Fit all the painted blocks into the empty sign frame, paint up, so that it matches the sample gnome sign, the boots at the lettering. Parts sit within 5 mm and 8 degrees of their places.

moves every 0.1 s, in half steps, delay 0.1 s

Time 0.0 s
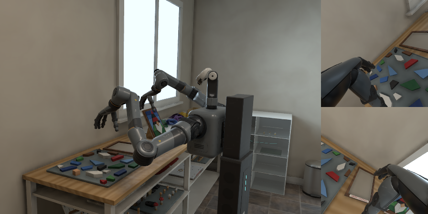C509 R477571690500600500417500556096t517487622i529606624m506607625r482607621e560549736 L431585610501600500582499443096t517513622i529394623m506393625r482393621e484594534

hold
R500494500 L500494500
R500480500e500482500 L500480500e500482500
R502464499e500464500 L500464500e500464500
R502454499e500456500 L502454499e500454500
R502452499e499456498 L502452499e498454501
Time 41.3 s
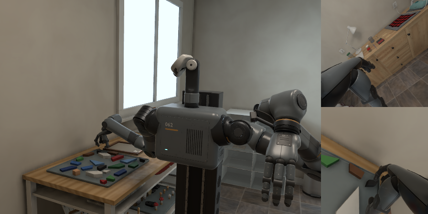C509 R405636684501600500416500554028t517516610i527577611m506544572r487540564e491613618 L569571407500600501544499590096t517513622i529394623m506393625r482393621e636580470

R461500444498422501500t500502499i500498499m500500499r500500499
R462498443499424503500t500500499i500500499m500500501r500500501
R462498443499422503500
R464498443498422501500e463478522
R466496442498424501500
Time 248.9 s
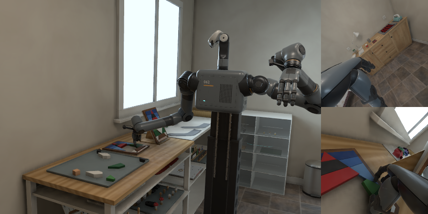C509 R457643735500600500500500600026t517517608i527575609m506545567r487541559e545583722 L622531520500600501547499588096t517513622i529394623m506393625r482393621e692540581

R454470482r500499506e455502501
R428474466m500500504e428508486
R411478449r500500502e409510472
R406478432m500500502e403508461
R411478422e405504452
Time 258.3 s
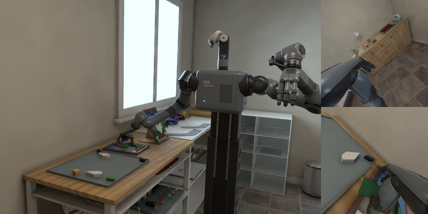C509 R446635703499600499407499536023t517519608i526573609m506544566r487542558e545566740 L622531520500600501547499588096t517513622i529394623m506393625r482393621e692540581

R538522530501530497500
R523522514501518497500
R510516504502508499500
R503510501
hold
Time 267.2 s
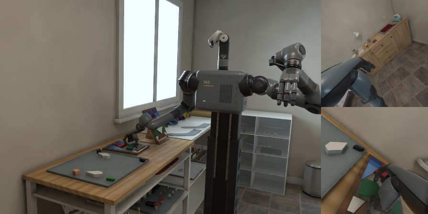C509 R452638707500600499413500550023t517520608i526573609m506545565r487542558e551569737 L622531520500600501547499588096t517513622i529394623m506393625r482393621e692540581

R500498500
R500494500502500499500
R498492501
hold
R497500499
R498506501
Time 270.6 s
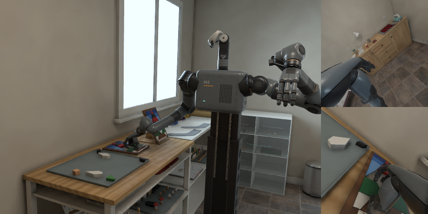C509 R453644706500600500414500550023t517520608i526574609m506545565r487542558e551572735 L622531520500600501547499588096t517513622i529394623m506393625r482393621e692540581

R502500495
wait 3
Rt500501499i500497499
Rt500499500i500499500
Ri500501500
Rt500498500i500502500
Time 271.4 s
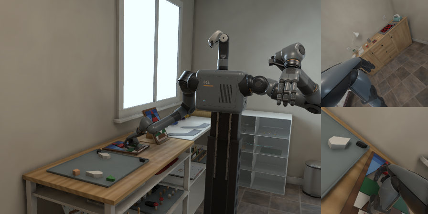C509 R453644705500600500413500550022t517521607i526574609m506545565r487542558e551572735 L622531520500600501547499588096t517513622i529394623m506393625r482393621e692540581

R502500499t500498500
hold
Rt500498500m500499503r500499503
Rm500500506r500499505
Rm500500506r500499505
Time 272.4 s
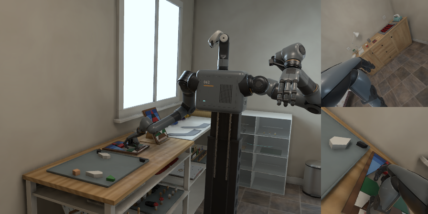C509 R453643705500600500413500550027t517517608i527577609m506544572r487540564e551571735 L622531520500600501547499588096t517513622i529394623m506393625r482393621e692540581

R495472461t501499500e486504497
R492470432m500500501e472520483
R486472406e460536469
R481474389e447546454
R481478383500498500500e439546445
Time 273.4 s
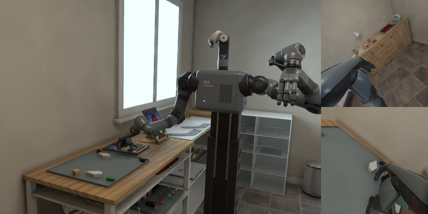C509 R446633654500600500413500549029t518515608i527577609m506544575r487540566e525589708 L622531520500600501547499588096t517513622i529394623m506393625r482393621e692540581

R483496377e449518404
R488498378e454510402
R492504378
R496508377
R499512380500498500500
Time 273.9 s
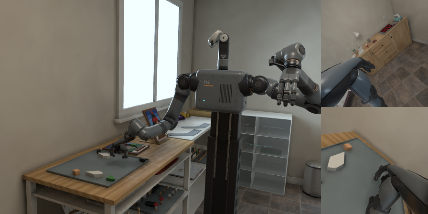C509 R442633620500600500413500549029t518515608i527577609m506544575r487540566e514591680 L622531520500600501547499588096t517513622i529394623m506393625r482393621e692540581

R503512384
R505510395
R509510408
R509510430
R505508453
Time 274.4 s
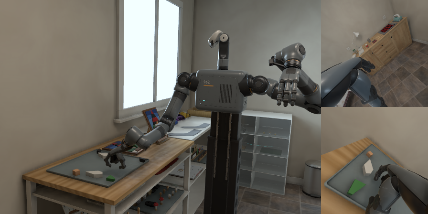C509 R444637591500600501412500548029t518515608i527577609m506544575r487540566e510586656 L622531519500600501547499588096t517513622i529394623m506393625r482393621e692540581

R502508473
R503508490
R501504497
R500500500
hold
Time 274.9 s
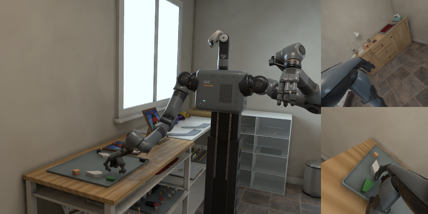C509 R444638586500600500412500548029t518515608i527577609m506544575r487540566e510585653 L622531520500600501547499588096t517513622i529394623m506393625r482393621e692540581

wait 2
R496504500499500503500
R488508498
R479516496500498500500
R474524493
R479530496500498500500
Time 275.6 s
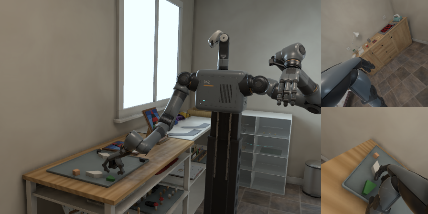C509 R441641585499600500412499547029t518515608i527577609m506544575r487540566e508583650 L622531520500600501547499588096t517513622i529394623m506393625r482393621e692540581

R488528498
R496520500
R500512500
hold
R500502500
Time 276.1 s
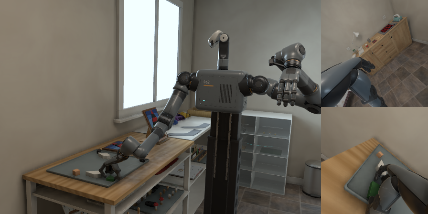C509 R439647585499600500411499546029t518515608i527577609m506544575r487540566e508582649 L622531520500600501547499588096t517513622i529394623m506393625r482393621e692540581

hold
hold
Rt500503500i500497500
Rt500505500i500495500
Ri500495500
Rt500501500i500499500
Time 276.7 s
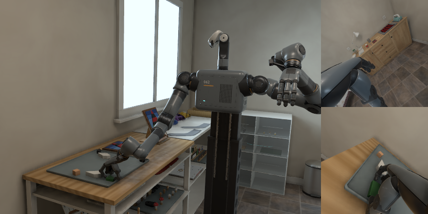C509 R439647585499600500411499546025t518518608i526574609m506544575r487540566e508582649 L622531520500600501547499588096t517513622i529394623m506393625r482393621e692540581

Rt500501499i500498499m500500499
Rt500503499i500496498m500500497r500500497
hold
Rt500504499i500496499m500500497r500500497
Rm500500497r500500497
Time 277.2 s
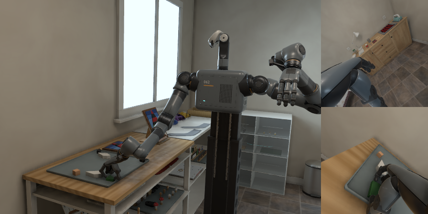C509 R439647585499600500411499546023t517519608i526573608m506544572r487540563e508582649 L622531520500600501547499588096t517513622i529394623m506393625r482393621e692540581

Rm500500497r500500497
Rm500500497r500500497
R500500500m500500497r500501497
R500490500499500498500
R499476503m500500497
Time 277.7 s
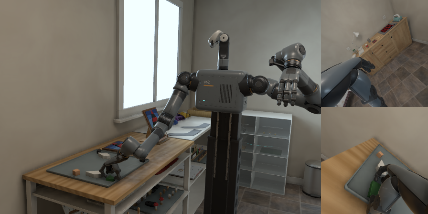C509 R439646585500600500411500546023t517519607i526573609m506544567r487541559e508582649 L622531520500600501547499588096t517513622i529394623m506393625r482393621e692540581

R498456505499498498500r500501499e490504519
R496442510500492500500e488508530
R487452542500474500500e490520571
R479472577500454500500e490526616
R477484598500444500500
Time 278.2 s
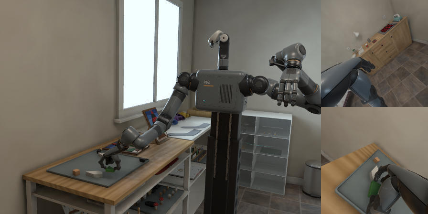C509 R436635594500600500404500528023t517519607i526573609m506544565r487542558e505586665 L623532519500600501547499588096t517513622i529394623m506393625r482393621e692540581

R478488601499440498500
R480488601499438498500
R484486599500436500500
R487490598500436500500
R490492599500436500500
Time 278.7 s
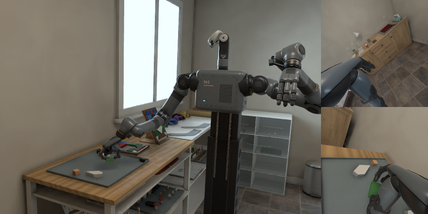C509 R431631621500600500405500470023t517519607i526573609m506544565r487542558e505583703 L622531520500600501547499588096t517513622i529394623m506393625r482393621e692540581

R493496600499436498500e488426621
R493500600499436498500e482406611
R496502597499436498500
R499502595499436498500
R500502586499442498500
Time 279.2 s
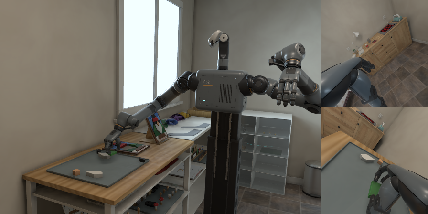C509 R430631648500600500441500420023t517519607i526573609m506544565r487542558e500556731 L622531520500600501547499588096t517513622i529394623m506393625r482393621e692540581

R501500577499448498500
R501500577499448498500e486442514
R502500575499446498500
R505500578499442498500
R510500584499436498500
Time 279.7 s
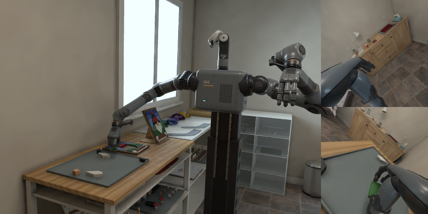C509 R431631669499600500489500401023t517519607i526573609m506544565r487542558e498544736 L622531520500600501547499588096t517513622i529394623m506393625r482393621e692540581

R513500587499434498500
R515506587499432498500t501504500i499495499
R515512587501432497500
R516516584501432497500e477502479
R520516582501434497500e475498482
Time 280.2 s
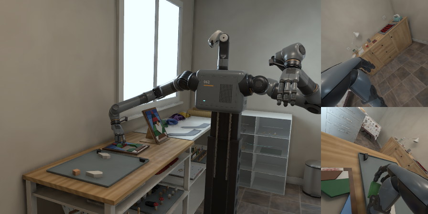C509 R436633692499600499551500414023t517519608i526573609m506544565r487542558e496547733 L622531520500600501547499588096t517513622i529394623m506393625r482393621e692540581

R520516578501438497500e483500483
R519514570504444499500e486500486
R516516556504454499500e491504488
R512518540501468497500e494506490
R508518520501482497500
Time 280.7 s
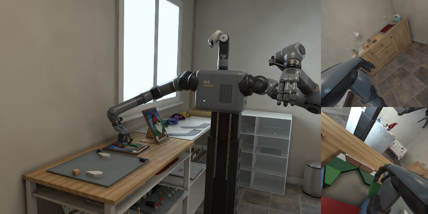C509 R441637708500600499585499447023t517519608i526573609m506544565r487542558e493547730 L622531520500600501547499588096t517513622i529394623m506393625r482393621e692540581

R503514507
R501508504
hold
hold
hold
hold
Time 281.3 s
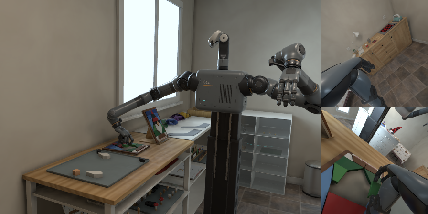C509 R441639709501600500586499450023t517519608i526573609m506544565r487542558e493548729 L622531520500600501547499588096t517513622i529394623m506393625r482393621e692540581

R500502500
R503504497501498502500
R504506494
R504508494
R502508495
R501508497
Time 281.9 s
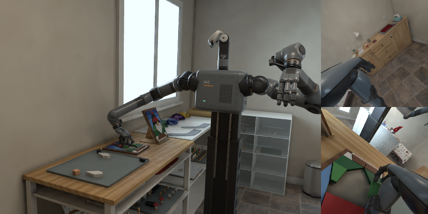C509 R442641708500600500587500451023t517519608i526573609m506544565r487542558e493549729 L622531520500600501547499588096t517513622i529394623m506393625r482393621e692540581

R500508500
R500506500
R500506500
R500506500
R500506500
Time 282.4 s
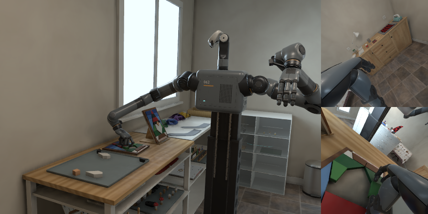C509 R442643708500600500587500450023t517519608i526573609m506544565r487542558e493551728 L622531520500600501547499588096t517513622i529394623m506393625r482393621e692540581

R500506500
R500508500
R499508498
R501506497
R500502496
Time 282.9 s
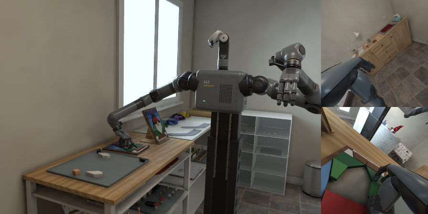C509 R442645708500600500587500451023t517519608i526573609m506544565r487542558e492552727 L622531520500600501547499588096t517513622i529394623m506393625r482393621e692540581

R502502495
R502502495
R502500495
hold
R501500497
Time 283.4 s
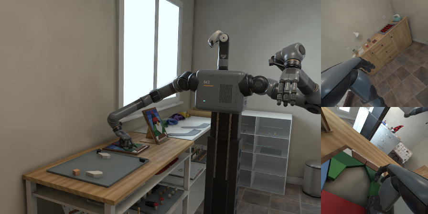C509 R442645707500600500587500451023t517518609i526572609m506544565r487542558e493552727 L622531520500600501547499588096t517513622i529394623m506393625r482393621e692540581

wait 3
Rt501504499i500498499
Rt500501500i500499500
Rt500499500i500501500
Rt500498500i500502500
Rt500497500i500503500
hold
Rt500499500i500502500
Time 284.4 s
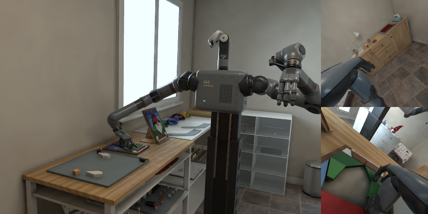C509 R442645706500600500587500451027t517515609i526574609m506544565r487542558e493552727 L622531520500600501547499588096t517513622i529394623m506393625r482393621e692540581

hold
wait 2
R500488500
R502476499500502500500
R507472495500516500500t500501499i500501500m500499504r500499503
R513472490500534500500m500500506r500499505
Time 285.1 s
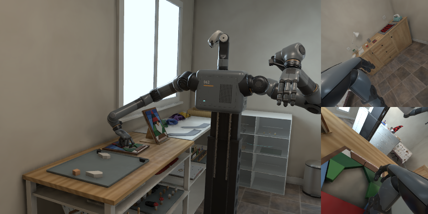C509 R442641706500600500586500449028t517515609i527575609m506544565r487542558e494549730 L622531520500600501547499588096t517513622i529394623m506393625r482393621e692540581

R516476487500554500500m500499507r500498506
R516478485500568500500m500500506r500499505e547478548
R511478485500574500500r500500504e551476546
R507480484498576501500e558482543
R501484487498578501500m500500501e556484538
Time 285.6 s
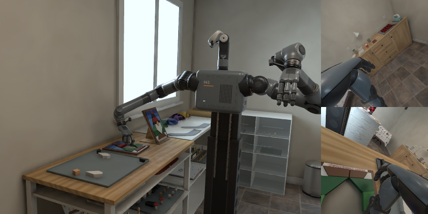C509 R446635703500600501544501410027t517516608i527576609m506543574r487540566e507544743 L622531520500600501547499588096t517513622i529394623m506393625r482393621e692540581

R494490490498576501500e559500530
R485494489498578501500e570532519
R478498489498578501500e580558507
R473498491498578501500e573564494
R467496492501576502500e559558487
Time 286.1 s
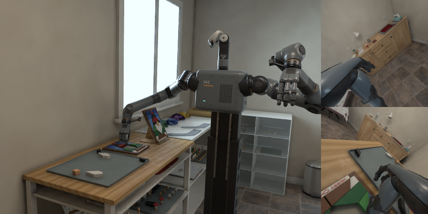C509 R442632700500600500472500404027t517516608i527576609m506543574r487540566e525552746 L622531520500600501547499588096t517513622i529394623m506393625r482393621e692540581

R458496493501576502500e542554481
R452498493501576502500e528554474
R444502494501576502500e515562462
R437504493501576502500e503576443
R431508495501576502500
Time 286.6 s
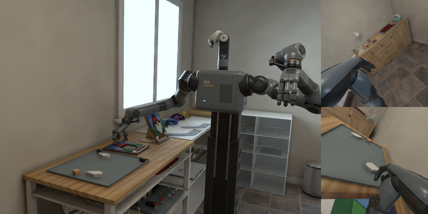C509 R429632699501600500415500447027t517516608i527576609m506543574r487540566e532568737 L622531520500600501547499588096t517513622i529394623m506393625r482393621e692540581

R427512495503574501500
R428514497503568501500
R431514495503562501500
R445512496503550501500
R456512498503536501500
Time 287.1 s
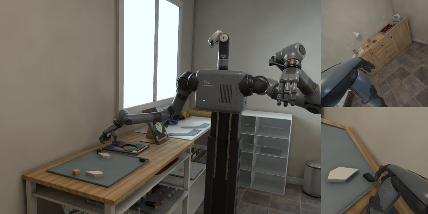C509 R411635698500600499400500508027t517516608i527576609m506543574r487540566e521584716 L622531520500600501547499588096t517513622i529394623m506393625r482393621e692540581

R471512498503524501500
R484510498503512501500
hold
R497502499
hold
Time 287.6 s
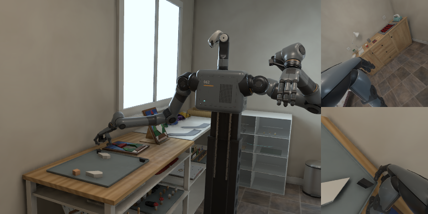C509 R405637698500600500403500524027t517516608i527576609m506543574r487540566e517585711 L622531520500600501547499588096t517513622i529394623m506393625r482393621e692540581

hold
hold
R495504498500502500500t500506500i500494500
R487508494t500511500i499489500
R477516490500502500500t500502500i500498500
R469522487500502500500i500499500
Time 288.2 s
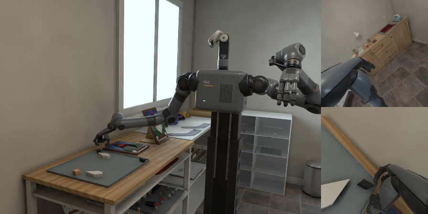C509 R403639697500600500403500525016t517523608i526569609m506543574r487540566e514585708 L622531520500600501547499588096t517513622i529394623m506393625r482393621e692540581

R474528489500502500500t500499500i500497500
R486530493500502500500t500502500
R494522496t500504500
R497512499t500505500
hold
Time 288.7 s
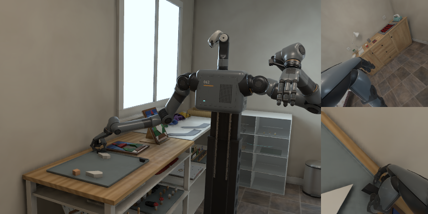C509 R399645695500600500403500526015t517523608i526566609m506543574r487540566e510585704 L622531520500600501547499588096t517513622i529394623m506393625r482393621e692540581

Rt500499499i500499499
Rt500501499i500497499m500500498r500500498
Rt500499500i500499500m500501500r500499500
Rt500502500i500498500m500500499r500500499
Rt500503501i500497501m500500502r500500501
Rt500505500i500496500m500500501
Ri500495500
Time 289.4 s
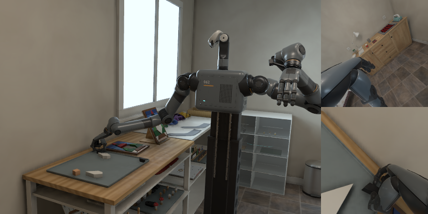C509 R399646695500600500403500526008t517528608i525562609m506543575r487540566e510585704 L622531520500600501547499588096t517513622i529394623m506393625r482393621e692540581

Rt500499500i500499500
Rt500501499i500498499m500500499r500500499
Rt501503498i500497498m500500497r500500497
hold
Rt501504499i500496499m500500497r500500497
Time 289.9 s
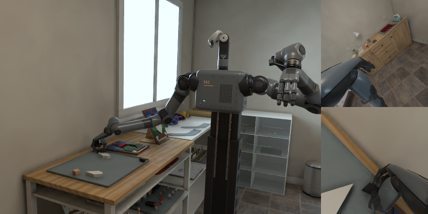C509 R399646695500600500403500526006t517529607i525560609m506544572r487540564e510585704 L622531520500600501547499588096t517513622i529394623m506393625r482393621e692540581

Rm500500497r500500497
Rm500500497
R502500499i500496498m500500497r500500497
R502490499
R501476502m500500497r500501498
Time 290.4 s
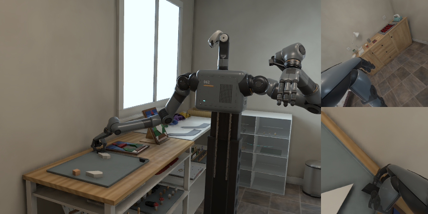C509 R399645695500600500403500526006t517529608i525560609m506544568r487540560e510585704 L622531520500600501547499588096t517513622i529394623m506393625r482393621e692540581

R504456505
R514442509500504500500
R544448530500514500500m500501499r500501499
R575460552500524500500
R595480561499532498500
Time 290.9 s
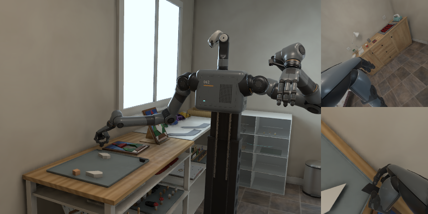C509 R408632702499600500407499536007t517529608i525560609m506545566r487542558e519586710 L622531520500600501547499588096t517513622i529394623m506393625r482393621e692540581

R602494562499534498500e592512519
R598508556499524498500e589504525
R588516547501512497500e581484545
R570524535e562468557
R551530525499502498500e543464554
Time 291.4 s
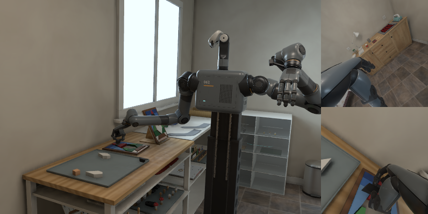C509 R432634715500600501415500552007t517529608i525560609m506545565r487542558e542584720 L622531520500600501547499588096t517513622i529394623m506393625r482393621e692540581

R529526514e522474539
R512518504e506484521
Re501494508
R500504500
hold
